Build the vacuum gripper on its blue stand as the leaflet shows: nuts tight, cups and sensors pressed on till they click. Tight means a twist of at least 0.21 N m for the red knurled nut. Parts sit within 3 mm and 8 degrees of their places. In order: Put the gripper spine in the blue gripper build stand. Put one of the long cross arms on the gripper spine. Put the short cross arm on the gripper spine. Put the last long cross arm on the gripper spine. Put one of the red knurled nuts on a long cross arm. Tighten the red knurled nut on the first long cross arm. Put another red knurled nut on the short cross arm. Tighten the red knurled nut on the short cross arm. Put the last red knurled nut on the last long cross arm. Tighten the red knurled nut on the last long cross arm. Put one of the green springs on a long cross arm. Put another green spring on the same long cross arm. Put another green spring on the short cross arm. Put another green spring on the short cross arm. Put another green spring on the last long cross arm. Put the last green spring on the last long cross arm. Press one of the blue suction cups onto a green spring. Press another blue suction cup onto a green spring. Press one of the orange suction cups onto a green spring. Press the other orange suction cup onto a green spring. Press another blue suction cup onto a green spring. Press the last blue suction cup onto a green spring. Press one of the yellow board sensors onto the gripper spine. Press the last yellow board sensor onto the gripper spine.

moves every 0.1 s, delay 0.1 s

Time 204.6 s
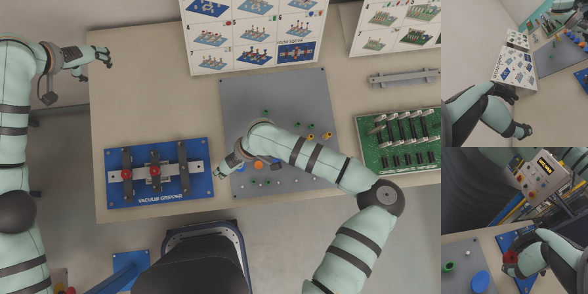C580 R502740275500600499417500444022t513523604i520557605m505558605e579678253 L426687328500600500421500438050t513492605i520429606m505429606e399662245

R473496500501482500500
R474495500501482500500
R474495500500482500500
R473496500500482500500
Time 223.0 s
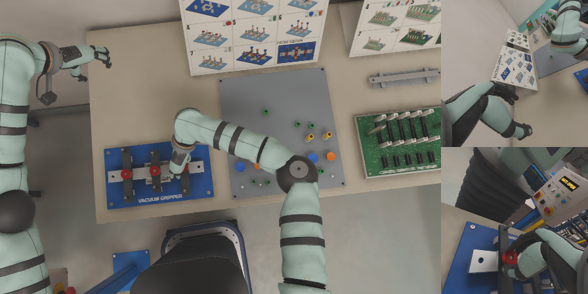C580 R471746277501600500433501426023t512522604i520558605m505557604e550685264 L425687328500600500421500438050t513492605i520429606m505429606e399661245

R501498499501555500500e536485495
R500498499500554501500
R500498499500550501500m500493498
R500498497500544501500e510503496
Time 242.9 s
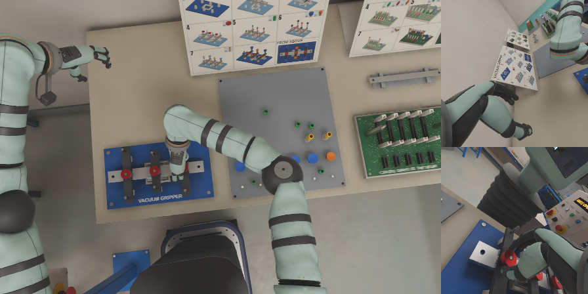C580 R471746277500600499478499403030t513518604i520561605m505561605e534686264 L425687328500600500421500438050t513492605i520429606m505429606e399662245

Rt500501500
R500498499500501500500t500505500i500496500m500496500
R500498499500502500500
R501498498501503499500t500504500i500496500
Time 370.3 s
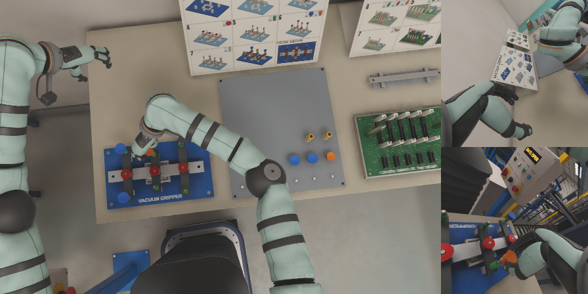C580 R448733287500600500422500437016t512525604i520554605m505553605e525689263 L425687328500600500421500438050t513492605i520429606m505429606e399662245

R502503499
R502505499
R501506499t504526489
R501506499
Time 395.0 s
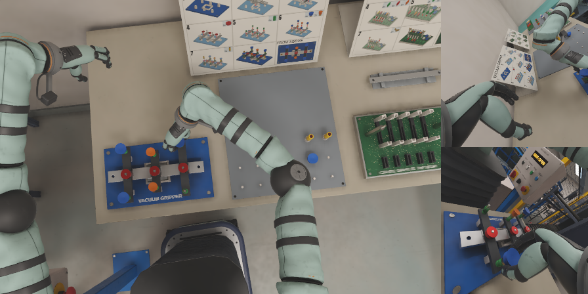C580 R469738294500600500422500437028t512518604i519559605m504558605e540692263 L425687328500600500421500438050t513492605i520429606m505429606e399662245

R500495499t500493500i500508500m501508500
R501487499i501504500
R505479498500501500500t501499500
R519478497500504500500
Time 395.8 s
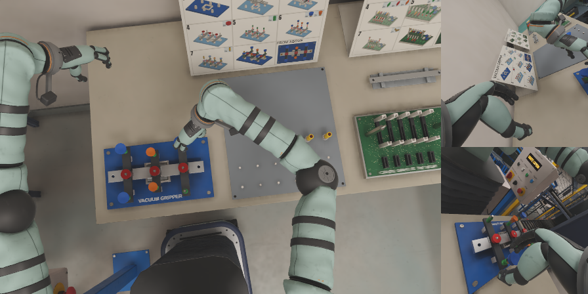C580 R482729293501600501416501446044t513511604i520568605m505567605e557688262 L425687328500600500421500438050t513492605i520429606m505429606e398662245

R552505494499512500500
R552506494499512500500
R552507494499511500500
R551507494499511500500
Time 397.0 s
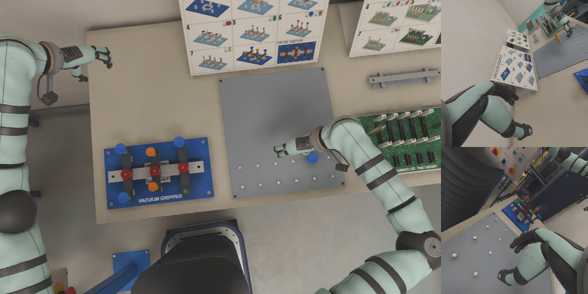C580 R552738287500600500400500497044t513511604i520568605m505567605e605681225 L426687328500600500421500438050t513492605i520429606m505429606e399662245

R540512495500509499500
R526514497500506500500
R511516498e499506500
R502510499500501499500
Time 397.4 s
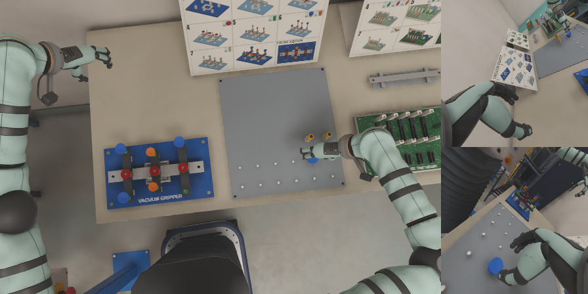C580 R570745285499600500401499510044t513511604i520568605m505567605e608680218 L426687328500600500421500438050t513492605i520429606m505429606e399662245

hold
R499498498
hold
hold
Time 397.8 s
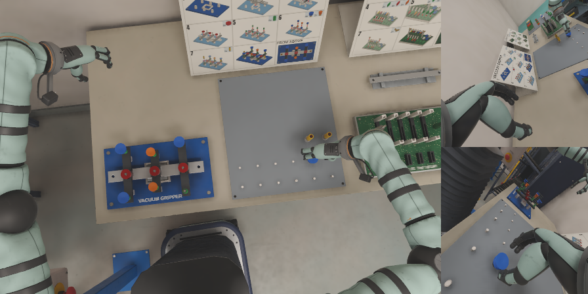C580 R570747285500600500401500511044t513511604i520568605m505567605e608680218 L426687328500600500421500438050t513492605i520429606m505429606e399662245

hold
R498498499
hold
hold
hold
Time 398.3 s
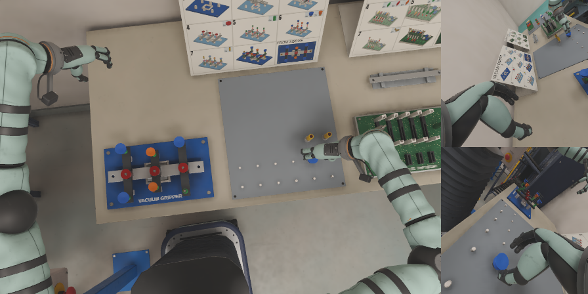C580 R570747285500600500401500511044t513511604i520568605m505567605e608680218 L426687328500600500421500438050t513492605i520429606m505429606e399662245

R498506498
R497513498499500501500
R498515499
R499514499
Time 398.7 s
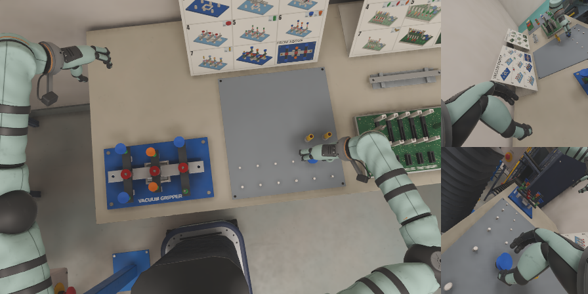C580 R569751285499600499401499511044t513511604i520568605m505567605e607682218 L426687328500600500421500438050t513492605i520429606m505429606e399662245

R499508498
hold
hold
hold
Rt500503500i500497500m500498500
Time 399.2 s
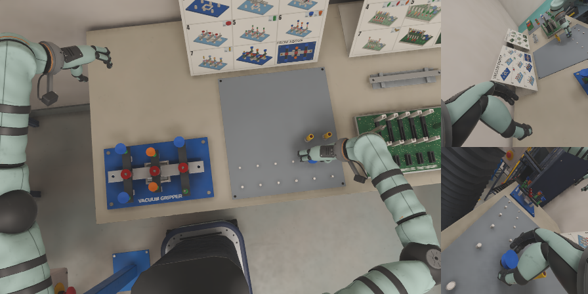C580 R569755284499600499401499511044t513511604i520568605m505567605e607685218 L426687328500600500421500438050t513492605i520429606m505429606e399662245

Rt500509500i500492500m500492500
Rt500512500i500488500m500489500
Rt500511500i500488500m500489500
Rt500510500i500488500m500489500
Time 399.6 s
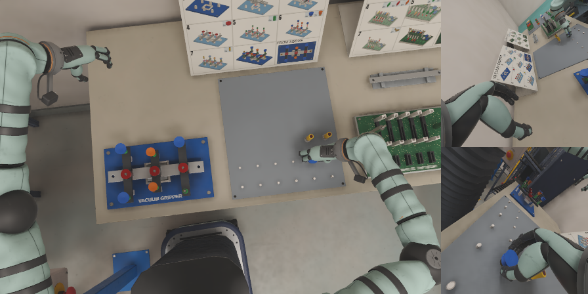C580 R569755285499600499401500511025t513520605i520557606m505558605e607685218 L426687328500600500421500438050t513492605i520429606m505429606e399662245

Rt500503499i499498499m500499499
Rt501516495i498495497m500495497
Rt503527490i498491496m499491495
Rt503528489i498488496m499488495
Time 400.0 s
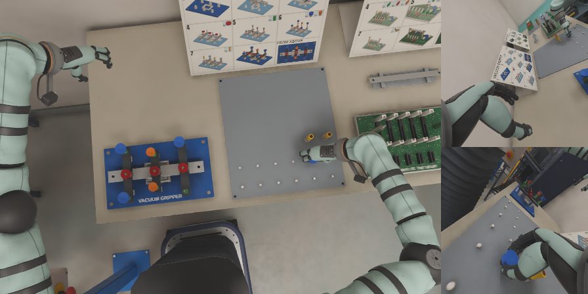C580 R569755285499600499401500511023t513522604i520556605m505557605e607685218 L426687328500600500421500438050t513492605i520429606m505429606e399662245

Rt503528489i498484495m499485494
R499498499t503527490
hold
Rt503527489i498485495
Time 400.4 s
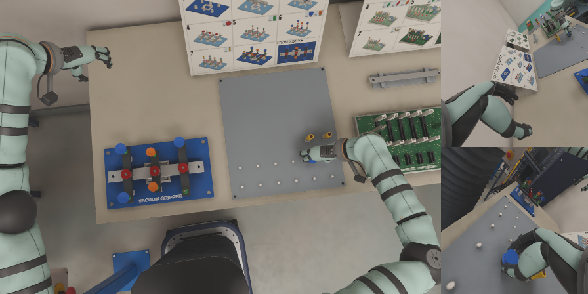C580 R569755285499600499401500511022t513522604i520556605m504556605e607685218 L426687328500600500421500438050t513492605i520429606m505429606e399662245

R499497499
R499489499
R499479499
R497466498501499500500
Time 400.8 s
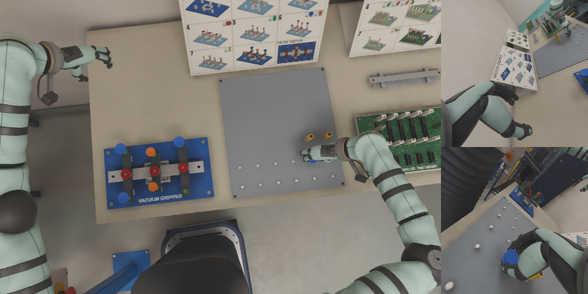C580 R569750285500600499401500511022t513522604i521556605m504556605e607683218 L426687328500600500421500438050t513492605i520429606m505429606e399662245

R492459497500498500500
R477468493500493500500
R462481488500488500500
R454489487500486500500
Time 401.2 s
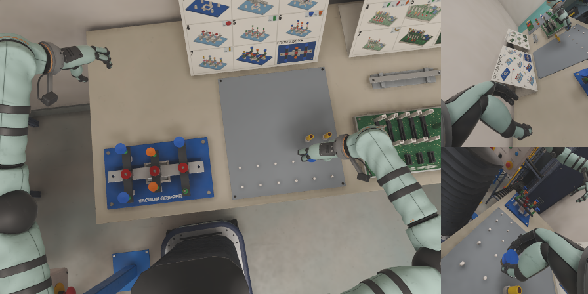C580 R562738283500600500400500503021t513522604i521556605m504556605e608676218 L426687328500600500421500438050t513492605i520429606m505429606e399662245

R452493487500485500500
R452494486499485501500
R452493486499485501500
R452493486500485500500
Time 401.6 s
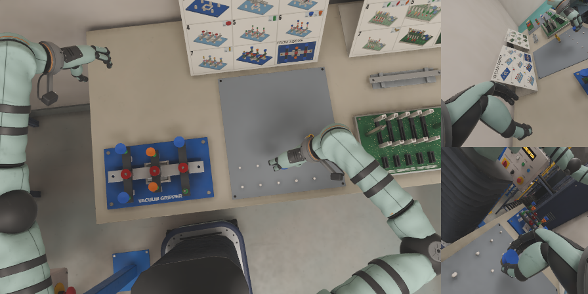C580 R541735277500600499402500480021t513522604i521556605m504556605e605680224 L426687328500600500421500438050t513492605i520429606m505429606e399662245

R452494486500485500500
R452494486500485501500
R452493486500485501500
R452494486500485501500
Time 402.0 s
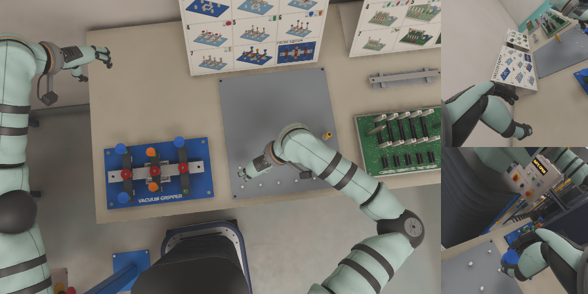C580 R517733271500600499411500455021t513522604i521556605m504556605e593687239 L426687328500600500421500438050t513492605i520429606m505429606e399662245

R452494486500486501500
R452494486500486500500
R453494486500485500500
R453494486500485501500
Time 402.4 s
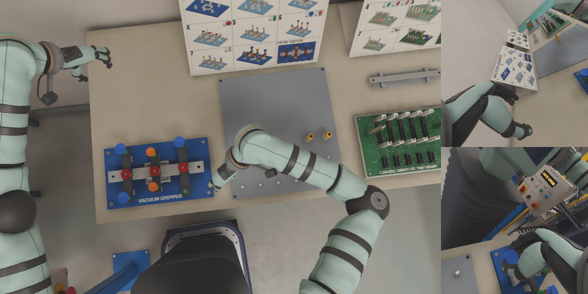C580 R496731265501600499423500436021t513522604i521556605m504556605e577691252 L426687328500600500421500438050t513492605i520429606m505429606e399662245

R453495486501486501500
R457497487501487501500
R464499489500489501500
R476504492500493500500
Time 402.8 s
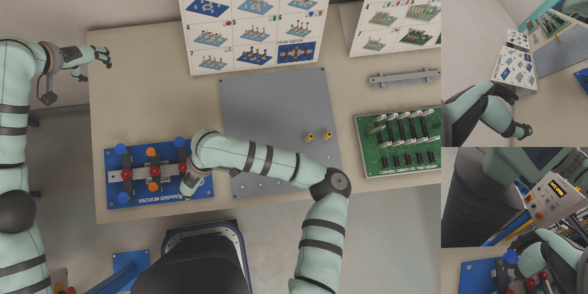C580 R477730260500600499438500422021t513522604i521556605m504556605e558693260 L425687328500600500421500438050t513492605i520429606m505429606e399662245

R487507495500496500500
R496504498
R500501499
R501499499501500501500
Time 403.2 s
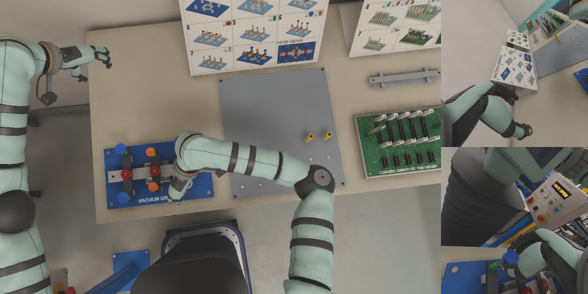C580 R473733259501600499441500419021t513522604i521556605m504556605e554694260 L425687328500600500421500438050t513492605i520429606m505429606e399662245

hold
R500499499
R501501500
R501503500t502527489i497485495
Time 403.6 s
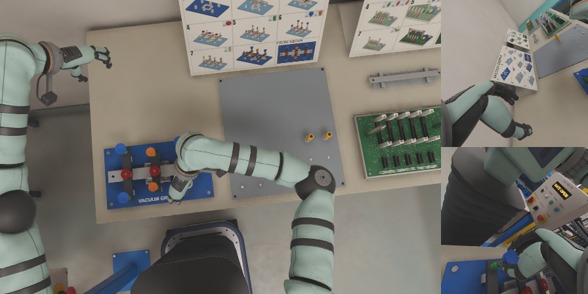C580 R473733259500600500441500419021t513522604i521556605m504556605e554694260 L425687328500600500421500438050t513492605i520429606m505429606e399662245

R501505500
R501506499
R501506499
R500506499
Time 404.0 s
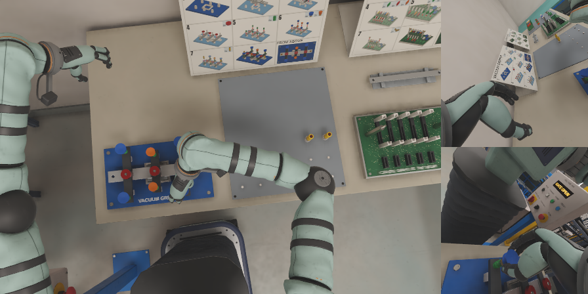C580 R473736260500600500441500419022t513522604i520556605m504556605e554696259 L425687328500600500421500438050t513492605i520429606m505429606e399662245

R500506499
R500506499
R500505499
hold
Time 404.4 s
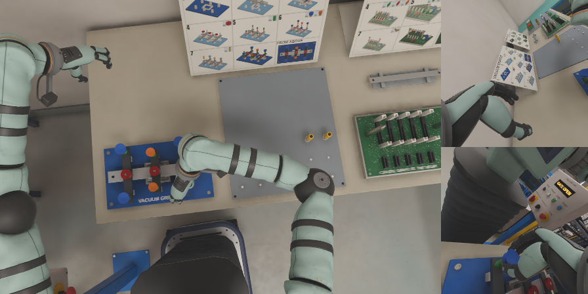C580 R473738259499600500441500419021t513522604i519555605m504556604e554697259 L426687327500600500421500438050t513492605i520429606m505429606e399662245

hold
Rt500515496i499493498m501493498
R500503500t499500500i500499500m500499500
R500502500t500499500i500501500m500501500
Rt500499500i500502500m499502500
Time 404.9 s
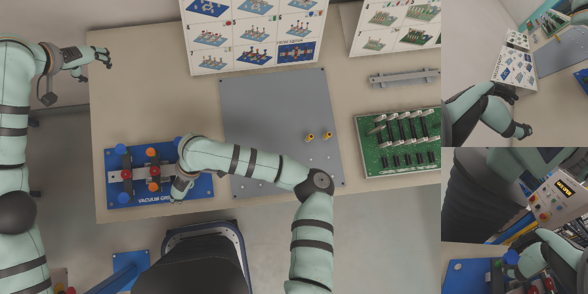C580 R473738260500600500441500419024t512520604i520556605m505557604e554698259 L425687328500600500421500438050t513492605i520429606m505429606e399662245

R500499499t500499500i500502500m500502500
R500497498t500497500i500502500m500503500
R500496498t500493500i500507500m500507500
R501495498
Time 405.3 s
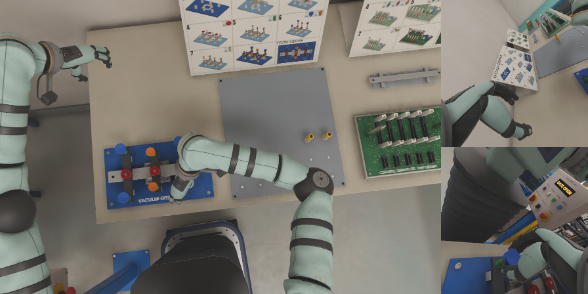C580 R473738260500600500441500419029t512518604i520559605m504560604e554698259 L425687328500600500421500438050t513492605i520429606m505429606e399662245

R501487499i500505500m501504501
R504479501500501500500m501502501
R517479507500505500500
R530482512500510500500
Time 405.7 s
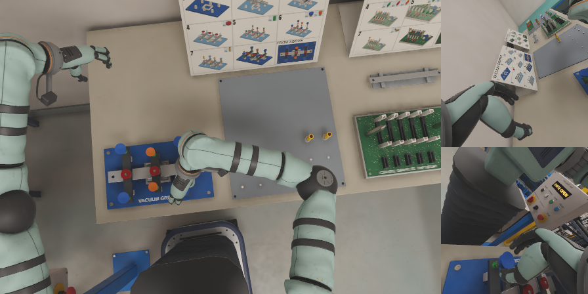C580 R477731261500600500438500421040t513513604i520565605m505565605e558693260 L425687328500600500421500438050t513492605i520429606m505429606e399662245

R541490516500513500500
R547498519500515500500
R548504520500515500500
R548505520500515500500
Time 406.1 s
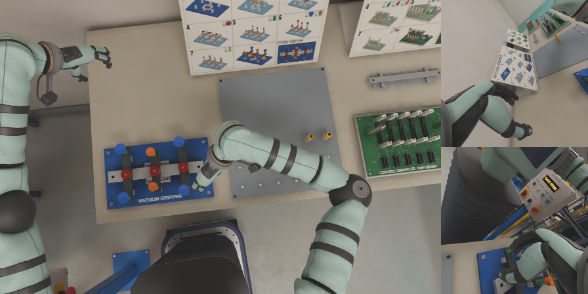C580 R494729268499600500424500435040t513513604i520565605m505565605e572690255 L426687328500600500421500438050t513492605i520429606m505429606e399662245

R547505520500515499500
R547506520500515499500
R547506520500515500500
R547506520500515500500
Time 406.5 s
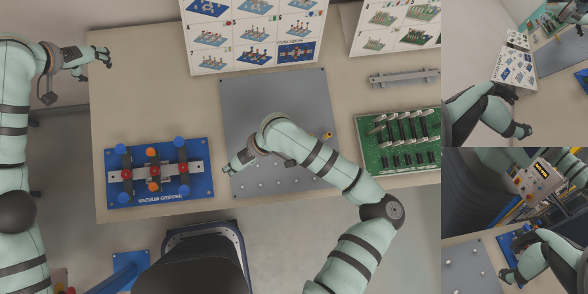C580 R515732278499600500411499454040t513513604i520565605m505565605e588688244 L426687328500600500421500438050t513492605i520429606m505429606e399662245

R547506520500515499500
R547506520500515499500
R546505520500515499500
R546505520500515499500
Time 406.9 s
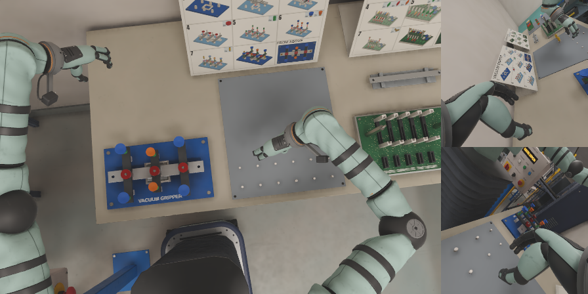C580 R537735287499600500403499476040t513513604i520565605m505565605e597685235 L426687328500600500421500438050t513492605i520429606m505429606e399662245

R546506519500515499500
R546506519501515499500
R543505518501514499500
R536505516500512500500
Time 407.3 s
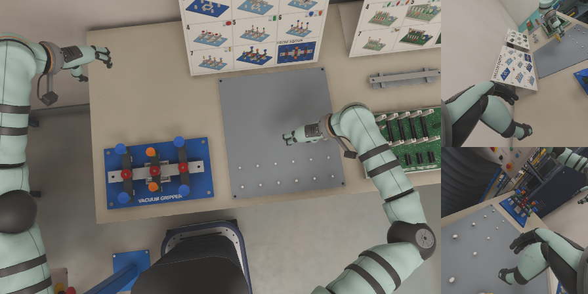C580 R560739298499600500400499502040t513513604i520565605m505565605e601684230 L426687328500600500421500438050t513492605i520429606m505429606e399662245

R525509510500508499500
R513510505501505499500
R504506502
hold
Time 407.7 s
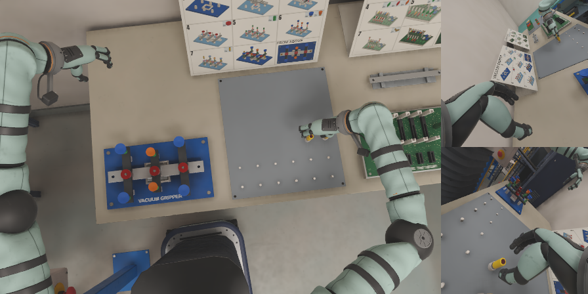C580 R568743301499600500401499511040t513513604i520565605m505565605e600686230 L426687328500600500421500438050t513492605i520429606m505429606e399662245

hold
hold
R498506498
R497514498
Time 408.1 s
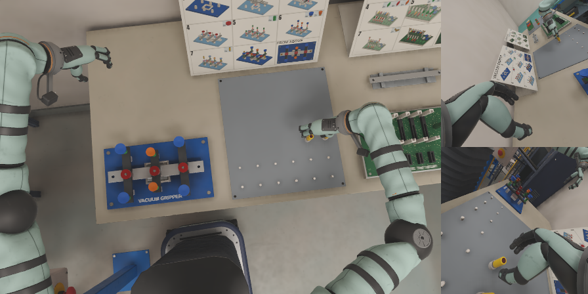C580 R568744301500600500401500511040t513513604i520565605m505565605e600686230 L426687328500600500421500438050t513492605i520429606m505429606e399662245

R498515499
R499514499
R499508498
R499501498500500499500
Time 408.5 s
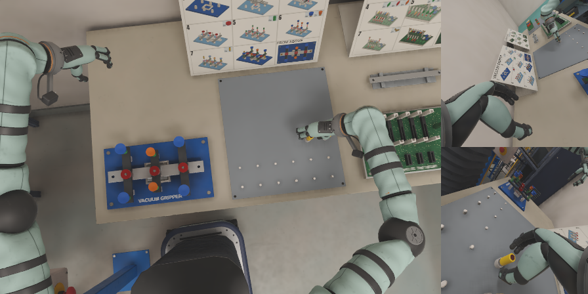C580 R568751301499600500401499511040t513513604i520565605m505565605e599691231 L426687328500600500421500438050t513492605i520429606m505429606e399662245

hold
R499497499500500500500
hold
Rt500503500i500498500m500497500
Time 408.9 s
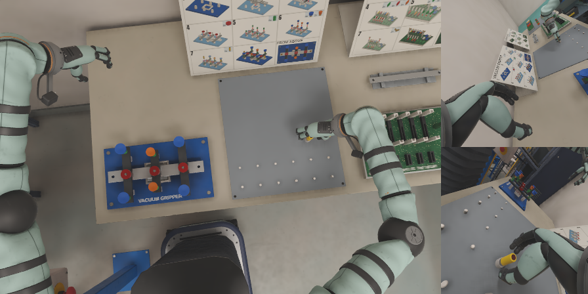C580 R568751301500600500401500511040t513513604i520565605m505565605e598691231 L426687328500600500421500438050t513492605i520429606m505429606e399662245

Rt500505500i500495500m500495500
Rm500495500
Rt500504500i500496500m500495500
Rt500504500i500496500m500495500
Ri500496500m500495500
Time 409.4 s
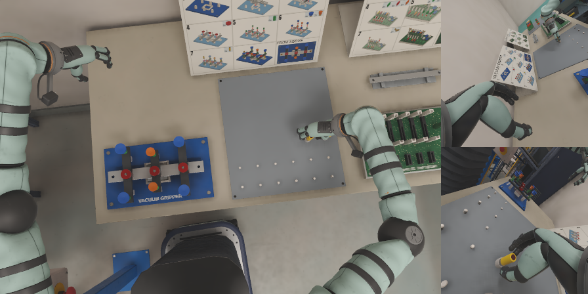C580 R567751301500600500401500511030t513517604i520560605m505560605e598691231 L426687328500600500421500438050t513492605i520429606m505429606e399662245

Rt500503500i500496500m500495500
Rt500503500i500496500m500495500
Rt500504500i500496500m500495500
Ri500495500m500494500
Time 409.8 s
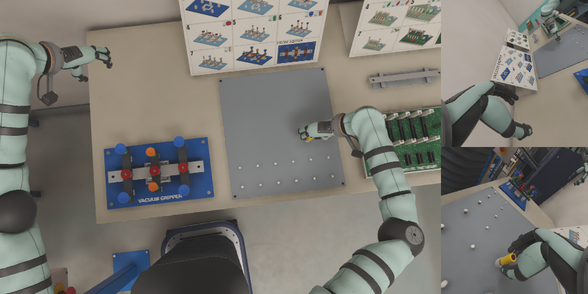C580 R568751301500600500401500511020t513521604i520555605m505553606e598691231 L426687328500600500421500438050t513492605i520429606m505429606e399662245

Rt500504500i500495500m500494500
Rt500504500i500495500m500494500
Rt500504500i500495500m500494499
Rt500499500i500495500m500499499
